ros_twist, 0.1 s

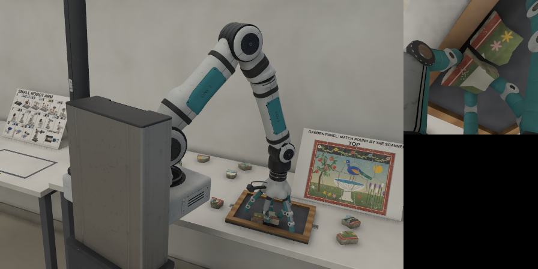R 446 -191 48, 0 1 -100, 100 -2 0, 44, tips 0 -30 146, 89 -29 145, 19 24 147, -17 24 146, -89 -29 145. Base. Camera -648 -639 746, 77 55 -33, 59 -80 5

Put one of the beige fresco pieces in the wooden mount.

twist: {linear: {x: 0.003, y: 0.002, z: -0.018}, angular: {x: 0.00, y: 0.00, z: 0.00}}
gripper: {position: 0.029}
thumb: {thumb_x: 0.000, thumb_y: 0.000, thumb_z: 0.000}
index: {index_x: 0.000, index_y: 0.000, index_z: 0.000}
middle: {middle_x: 0.000, middle_y: 0.000, middle_z: 0.000}
ring: {ring_x: 0.000, ring_y: 0.000, ring_z: 0.000}
little: {little_x: 0.000, little_y: 0.000, little_z: 0.000}
cmd_vel: {linear: {x: 0.000, y: 0.000}, angular: {z: 0.00}}
